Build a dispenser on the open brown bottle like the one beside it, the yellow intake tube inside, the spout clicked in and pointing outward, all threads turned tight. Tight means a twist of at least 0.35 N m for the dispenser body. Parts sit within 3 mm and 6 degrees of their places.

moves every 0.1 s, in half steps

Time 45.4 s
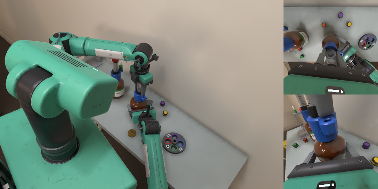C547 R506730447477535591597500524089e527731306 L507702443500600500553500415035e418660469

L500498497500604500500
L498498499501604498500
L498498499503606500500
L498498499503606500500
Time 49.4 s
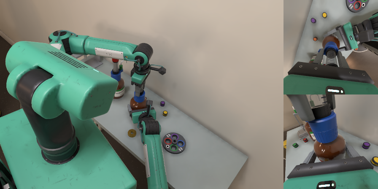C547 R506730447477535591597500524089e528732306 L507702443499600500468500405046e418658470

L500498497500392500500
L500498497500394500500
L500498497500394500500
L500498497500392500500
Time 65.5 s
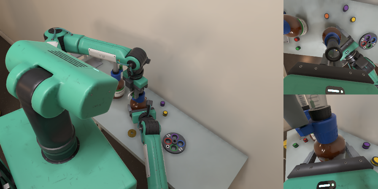C547 R506730447477535591597500524089e528731306 L500703436500600500570500429015e414655470

hold
R498498499 L500496497
hold
R500494493 L501490498
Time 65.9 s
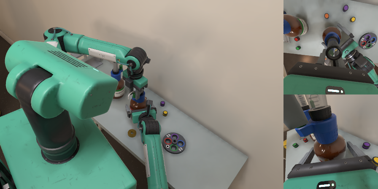C547 R506730447477536591597500524110e528731306 L500702436500600500570500429030e414654470

R503486482 L500476497
R508472466 L500454497
R512458449 L498432496
R514448443 L496426499501500498500
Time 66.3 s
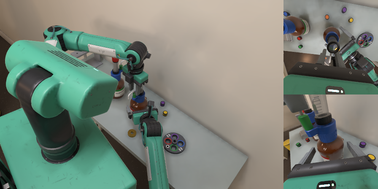C547 R507725441477536591597500524110e529732302 L500693436500600500570500429030e414652470

R512446447 L488438506502498497500
R510436450 L469458525506492495500
R509424447 L446474547513484489500
R509412444 L427486563518480486500
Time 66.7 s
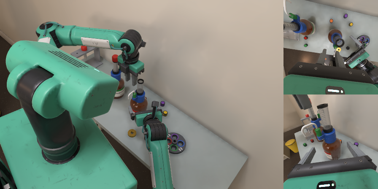C547 R510712430477536591597500524110e533733297 L494684442505600505575500433030e405648469

R510410440 L418494571519478484500
R511410438 L420500575521478485514
R513410438 L420502578522478487500
R513412438 L422504582522478487500
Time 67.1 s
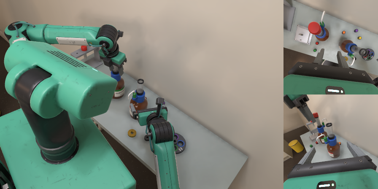C547 R512693417478536591597500524110e538731296 L477684458514597521584500446044e378644459

R512412437 L421506583524476488500
R512414437 L424506583523476489500e415480440
R512414437 L425508584524478491500e427484441
R512416437 L426510587524478491500e442484444
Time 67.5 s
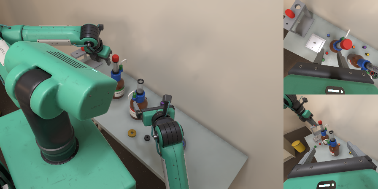C547 R515674404478535591597500524110e546726298 L461686477517590539592500461044e359639446

R512420439 L426510587524478491500e449480448
R511436448 L428512588525478493500e459484458
R506456465 L430514588525478493500e474492468
R503474480e521482508 L431516591526478495500
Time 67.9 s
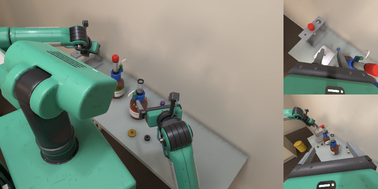C547 R517661394478535591597500524110e553720302 L446689496514581557597500477044e350636436

Re513490502 L432518589525478496500
R501496496 L434516586524478498500
L441516580522480497500
L451514566518484499500
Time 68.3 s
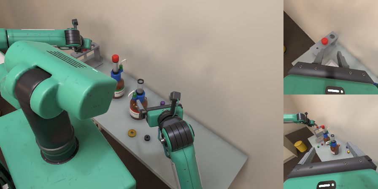C547 R518659393478536591597500524110e555719302 L432693515506569572600499492044e348635433

L466508547513488499500
L480504527510492500500
L493500510
hold
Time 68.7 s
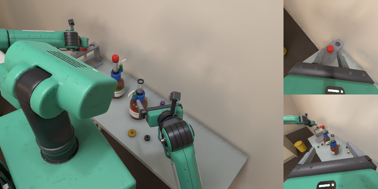C547 R518659393478536591597500524110e555719302 L427695523501564577600500498044e348635434

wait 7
R501498496
hold
R501498496
hold
